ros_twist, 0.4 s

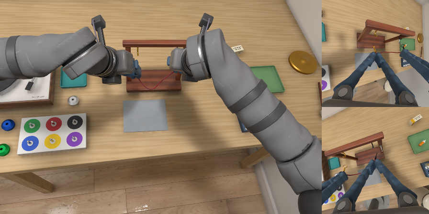R 681 -130 205, 50 16 -85, 18 -98 -8, 0. L 636 -11 196, 51 -28 -81, 9 -92 38, 0. Camera 254 -109 750, 47 1 -88, 20 -97 10

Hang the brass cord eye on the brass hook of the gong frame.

right_twist: {linear: {x: 0.004, y: 0.001, z: 0.002}, angular: {x: 0.00, y: 0.00, z: 0.00}}
right_gripper: {position: 0.003}
left_twist: {linear: {x: 0.021, y: 0.008, z: 0.008}, angular: {x: 0.01, y: -0.02, z: -0.02}}
left_gripper: {position: 0.003}
